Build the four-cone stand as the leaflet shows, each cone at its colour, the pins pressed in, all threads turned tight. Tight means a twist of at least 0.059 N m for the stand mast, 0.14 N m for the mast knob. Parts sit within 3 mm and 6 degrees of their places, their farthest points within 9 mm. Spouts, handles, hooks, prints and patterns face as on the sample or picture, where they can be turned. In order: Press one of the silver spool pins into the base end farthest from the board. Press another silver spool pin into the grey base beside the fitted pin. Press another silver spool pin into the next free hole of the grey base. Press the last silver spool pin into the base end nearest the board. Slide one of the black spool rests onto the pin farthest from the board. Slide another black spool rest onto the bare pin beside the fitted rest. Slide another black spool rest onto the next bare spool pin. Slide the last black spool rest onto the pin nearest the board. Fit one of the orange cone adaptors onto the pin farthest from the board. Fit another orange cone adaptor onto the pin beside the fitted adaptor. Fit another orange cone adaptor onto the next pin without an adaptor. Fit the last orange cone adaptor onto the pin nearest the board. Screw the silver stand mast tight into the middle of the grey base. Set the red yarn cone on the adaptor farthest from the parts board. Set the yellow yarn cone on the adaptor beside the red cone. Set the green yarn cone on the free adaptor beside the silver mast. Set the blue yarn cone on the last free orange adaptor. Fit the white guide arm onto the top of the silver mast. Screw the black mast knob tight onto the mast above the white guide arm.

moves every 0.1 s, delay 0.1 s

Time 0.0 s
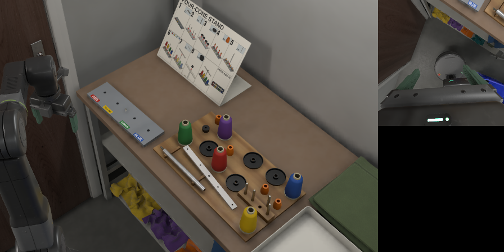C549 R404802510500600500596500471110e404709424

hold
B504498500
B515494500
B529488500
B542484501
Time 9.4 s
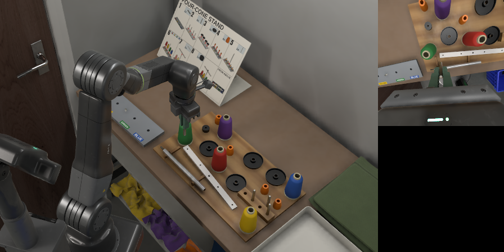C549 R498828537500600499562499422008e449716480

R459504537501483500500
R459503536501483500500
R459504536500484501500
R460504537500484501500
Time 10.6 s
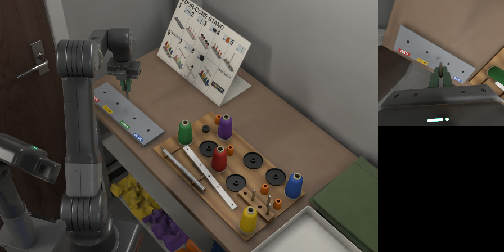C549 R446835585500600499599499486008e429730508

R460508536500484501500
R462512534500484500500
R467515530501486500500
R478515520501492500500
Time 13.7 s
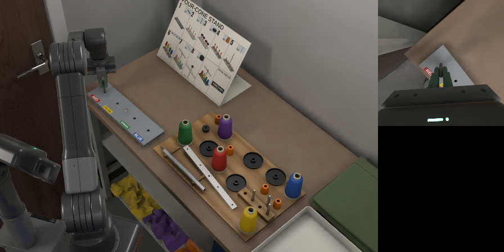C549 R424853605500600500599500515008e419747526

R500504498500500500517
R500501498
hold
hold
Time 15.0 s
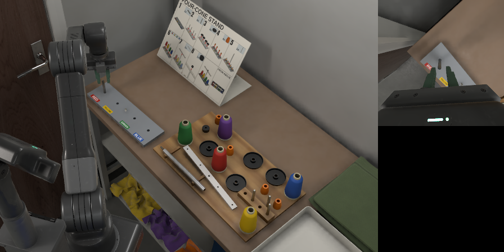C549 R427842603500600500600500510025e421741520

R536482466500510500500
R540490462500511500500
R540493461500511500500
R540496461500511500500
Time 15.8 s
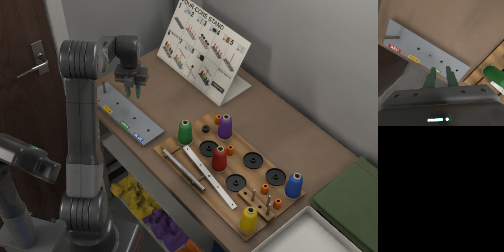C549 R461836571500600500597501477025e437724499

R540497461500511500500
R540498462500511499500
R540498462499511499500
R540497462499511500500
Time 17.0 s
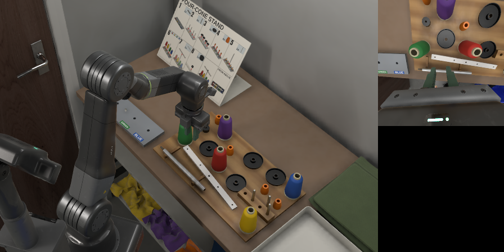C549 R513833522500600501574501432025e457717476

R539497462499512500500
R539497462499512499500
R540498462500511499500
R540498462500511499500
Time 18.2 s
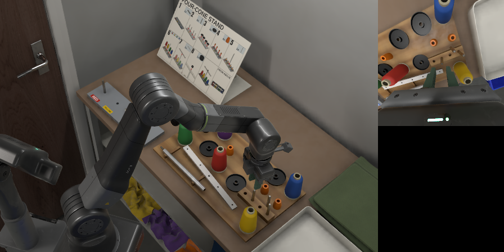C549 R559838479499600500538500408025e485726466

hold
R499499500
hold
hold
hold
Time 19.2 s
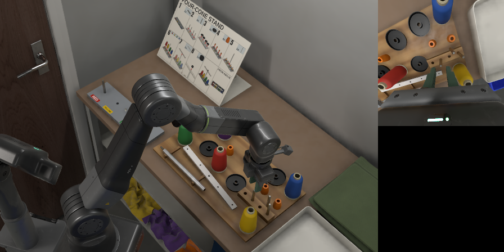C549 R559839479500600500538500408025e485726466

R499508500
R499517500
R499524500
R499526500
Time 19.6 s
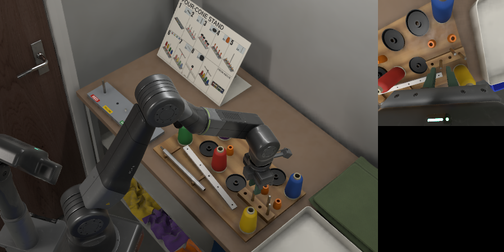C549 R559845479500600500538500408025e488728468

R499522500
R499514500
R499506500
hold
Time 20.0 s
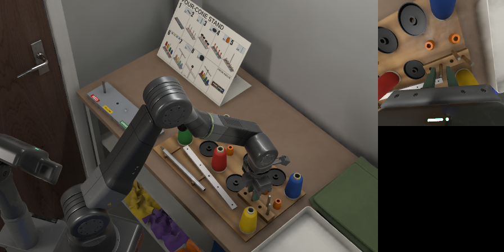C549 R559852480500600500538500408025e491731469

hold
R499499499500500500475
hold
hold
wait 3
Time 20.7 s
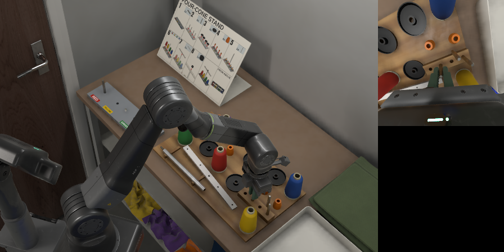C549 R559852479500600500538500408008e491731469

hold
hold
R499490500
R499479500
R497464501500496500500
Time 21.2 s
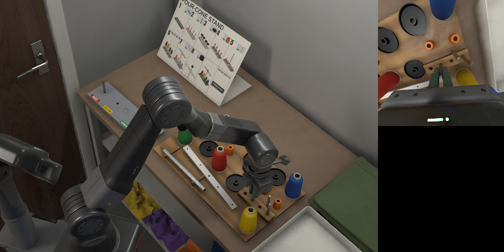C549 R559848479500600500538500408008e489729468

R494455504500493500500
R485454512500491500500
R476459521500489500500
R467470529500488500500
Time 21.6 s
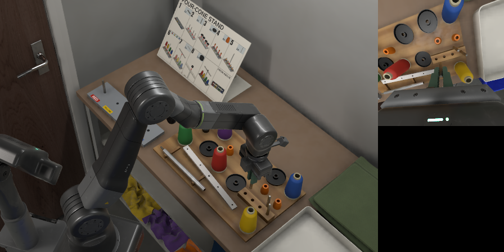C549 R553830485500600500550500414008e477721466

R462482534500489500500
R460492536500489501500
R459497537500489501500
R459501537501489500500
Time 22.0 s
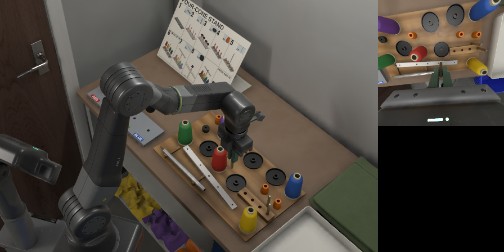C549 R536825500500600499564500423008e465717468

R458504537501489500500
R458504537500489500500
R459504537500489500500
R459504537501489501500
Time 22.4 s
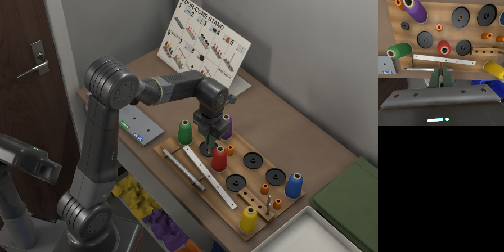C549 R519827516501600499576499435008e456716472

R458505537501488501500
R458505537500488500500
R459504537500489500500
R459504537501489501500
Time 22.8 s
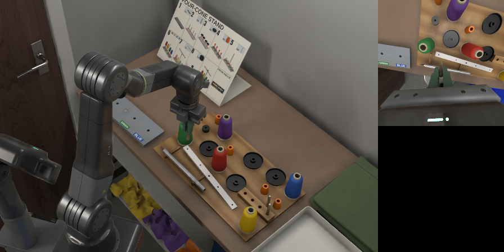C549 R501829532500600499586499449008e450716477

R459504537501489501500
R459505537500489500500
R459505537500489500500
R459504536501489501500
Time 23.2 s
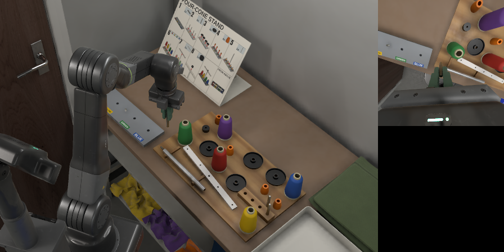C549 R483832549500600499593499464008e445718485

R460504536501489501500
R460504536501489500500
R459505537500489500500
R459505537500489500500
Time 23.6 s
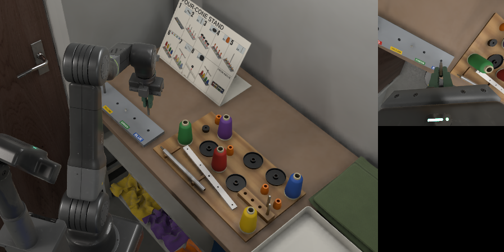C549 R466834565500600499598500480008e439721494

R460505537501489501500
R460506536501488501500
R460508535501489500500
R462512534500489500500
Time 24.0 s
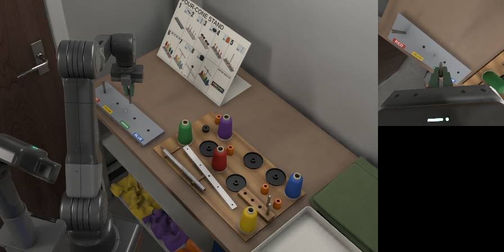C549 R448837581500600500600500497008e431727505

R466515530500490500500
R477517520
R488515510501498501500
R497509503
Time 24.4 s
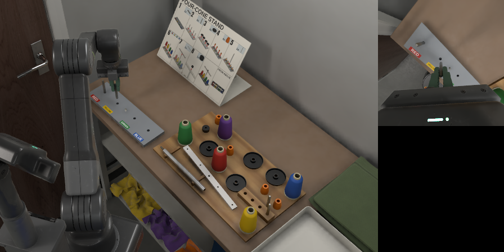C549 R438844590500600500600500506008e426734514

R500502500
hold
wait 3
R501499498
R502499498
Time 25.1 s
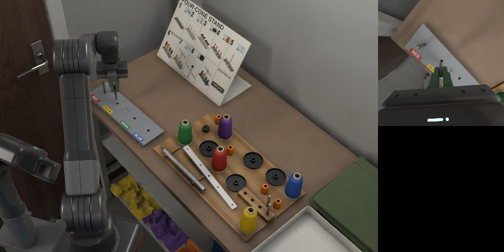C549 R438845590500600500600500507008e427735514

hold
hold
hold
R500506499
R500512499
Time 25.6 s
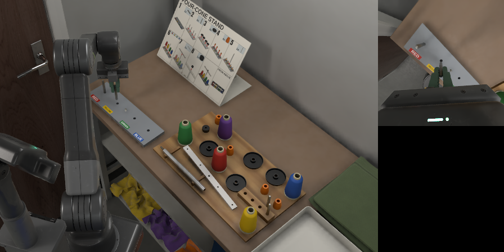C549 R438845590500600500600500507008e427735514

R501512499
R501508499
R500506499
R500506499
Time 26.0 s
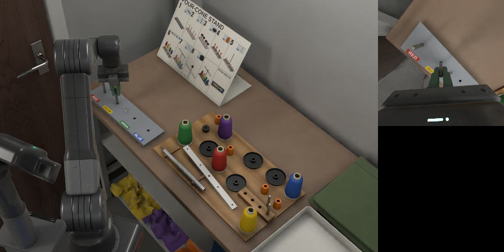C549 R438850590500600500600500507008e427737516

R500505499
R500505499
R500506499
R500507499
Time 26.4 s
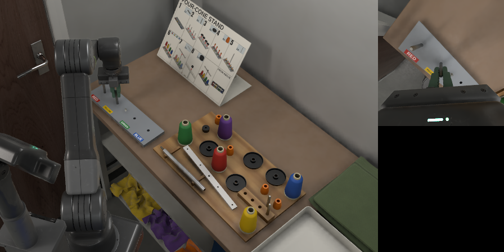C549 R438852590500600500600500507008e426738517

R500508499
R500509499
hold
hold
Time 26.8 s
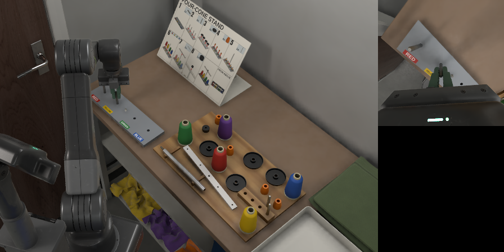C549 R438853590500600500600500507008e426738518

R500504499500500500517
R500502499
R500501499
hold
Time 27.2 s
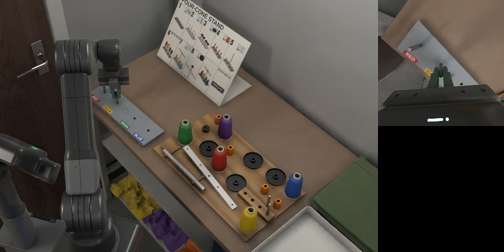C549 R438854591500600500600500507025e426738518

hold
hold
hold
hold
R500490499
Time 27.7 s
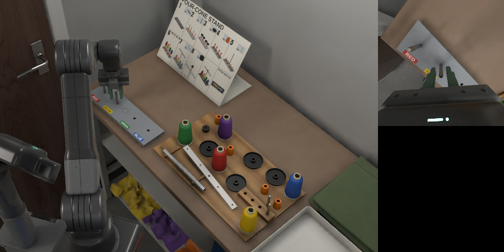C549 R438854590500600500600500507025e426738518

R501480498
R503467496500502500500
R508460492500503500500
R520463482500504500500
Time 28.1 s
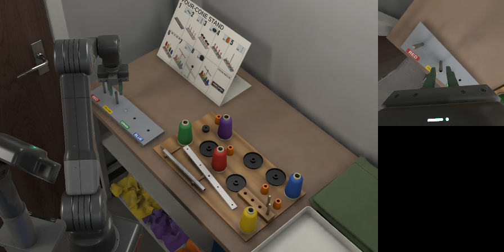C549 R439844590500600500600500505025e427733512

R532473472500505500500
R538483466500505500500
R540490464500505500500
R540495464499505500500
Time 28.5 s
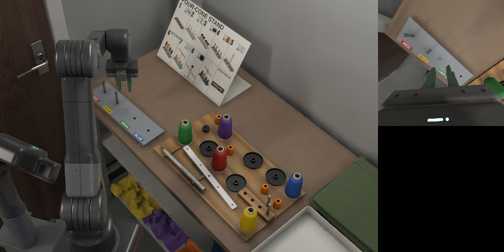C549 R452833578500600500600500498025e434724500

R540497464499505500500
R540498464500505499500
R541498463500505499500
R541498463500506500500
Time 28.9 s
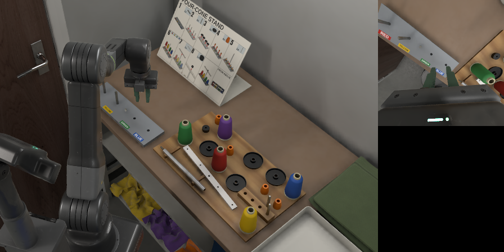C549 R470832562500600500600500490025e441720491

R540499464500506500500
R540499464500505499500
R540499463499505499500
R540499463499505500500
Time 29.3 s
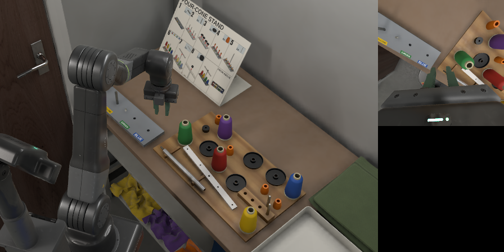C549 R488832547500600500598500482025e447718484

R540499464500505500500
R540499464500505499500
R540499464500505499500
R540498464500506500500
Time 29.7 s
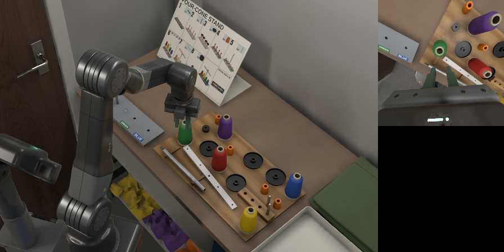C549 R505832532500600500597500475025e454717479

R540498464499506500500
R540499464499505499500
R539499464500505499500
R539499464500505499500
